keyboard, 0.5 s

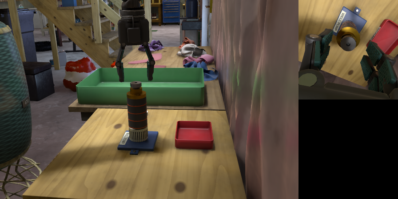R -45 205 821, 0 100 0, 100 0 7, 66. Base. Camera 418, -1 33 95, 100 4 0

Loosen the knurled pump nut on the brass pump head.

> a1 f5 w1 e58 x17
